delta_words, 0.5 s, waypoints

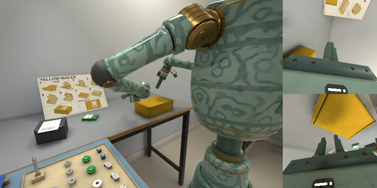R 122 202 993, -41 91 2, -7 -1 -100, 26. L -91 225 847, -47 34 82, -12 -94 32, 0. Base. Camera 374, 0 25 97, 100 1 0

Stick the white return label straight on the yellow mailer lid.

R left 6 up 2 away 5 ccw 3 tipleft 1 L left 94 up 17 near 119 tipaway 7 ccw 5 tipleft 12 B500500500
